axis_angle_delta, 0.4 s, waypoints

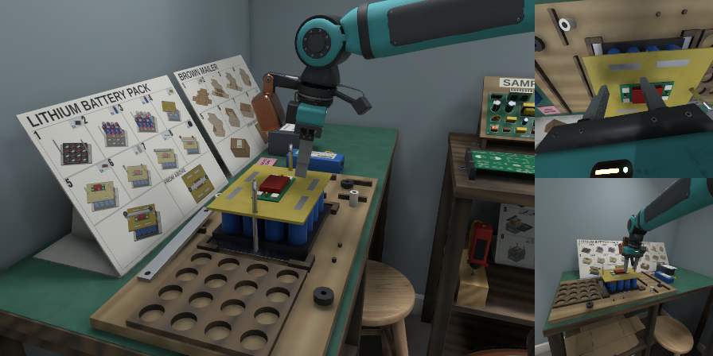R 562 17 939, 14 3 -99, -27 96 -1, 55. Camera 289 711 1217, 42 -83 -38, -90 -45 -1

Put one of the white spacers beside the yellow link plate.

position: -5.7 -8.2 -2.8; rotation: -0.16 0.34 0.93 17.3; gripper: 3.1
